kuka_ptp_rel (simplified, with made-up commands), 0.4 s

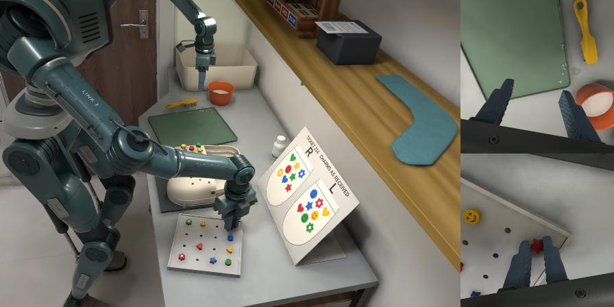R joints 51 25 -75 53 -117 68 -100, 527 -223 27, 0 0 -100, 78 63 0, 16. L joints 79 69 -105 110 77 -68 43, 389 336 181, 0 1 -100, 0 100 1, 60. Torso joints 456. Base. Camera 453 -982 868, 5 79 -61, 99 2 10

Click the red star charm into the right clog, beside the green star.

R: PTP_REL {A1 2.02, A2 4.08, A3 0.80, A4 8.78, A5 0.20, A6 5.08, A7 7.96}
R: GRIP(0.0)
